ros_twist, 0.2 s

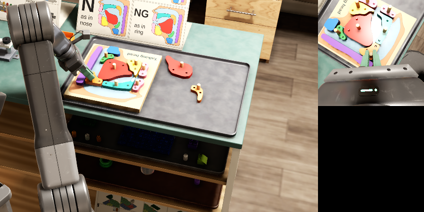R 504 334 61, 43 -28 -86, -54 -84 1, 10. Base. Camera -416 -621 1168, 59 43 -69, 60 -80 2

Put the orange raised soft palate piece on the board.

twist: {linear: {x: 0.001, y: 0.001, z: -0.012}, angular: {x: 0.00, y: 0.00, z: 0.00}}
gripper: {position: 0.000}
cmd_vel: {linear: {x: 0.000, y: 0.000}, angular: {z: 0.00}}
